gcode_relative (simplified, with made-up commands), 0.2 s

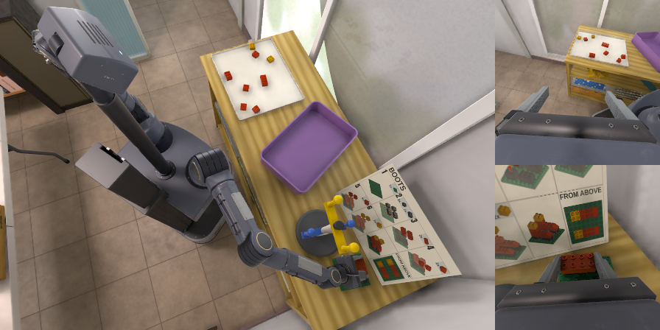R 102 -904 58, 59 -60 -55, -72 -70 0, 62. L 217 422 318, 71 -34 -62, -43 -90 0, 110. Base. Camera -153 -482 1156, 31 18 -94, 56 -83 2

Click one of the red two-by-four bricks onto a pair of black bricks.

T1 G91 G1 X0.2 Y-0.1 Z-1.6 A0.0 B0.0 C0.0 S52.3
